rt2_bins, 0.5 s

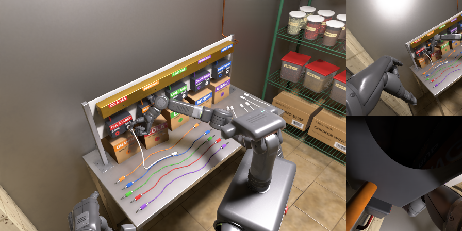R 670 -162 212, 54 84 -6, -7 -3 -100, 0, tips 16 36 105, 18 58 108, 6 45 63, -10 43 56, -22 41 51. L 334 318 456, 21 -43 -88, -78 47 -42, 72, tips 15 12 123, 15 -105 124, 6 -43 74, -10 -40 66, -21 -39 60. Base. Camera -54 519 1103, 42 -64 -64, -86 -51 -6

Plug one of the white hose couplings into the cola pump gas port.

0 133 126 130 128 128 128 255 128 128 128 128 127 127 128 128 128 128 128 128 128 128 128 128 128 128 128 128 128 65 128 128 128 128 128 128 128 128 128 128 128 128 128 128 128 128 128 128
